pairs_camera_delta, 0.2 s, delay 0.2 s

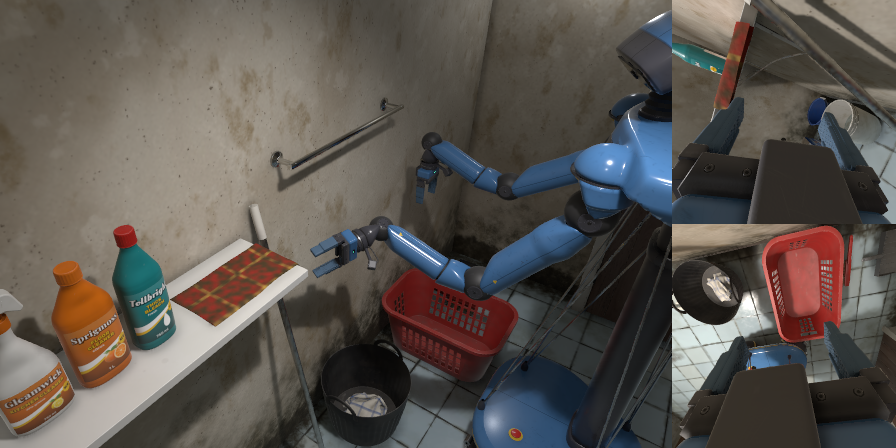R 355 -115 1848, 0 84 54, 59 -44 68, 94. L -53 108 1325, -84 43 -33, 2 63 77, 94. Camera 1776, 0 -84 -54

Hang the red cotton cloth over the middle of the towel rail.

R: position x=+0 y=+0 z=+0 | L: position x=-40 y=-42 z=-51 rotation rx=-13.5 ry=-6.7 rz=-5.1
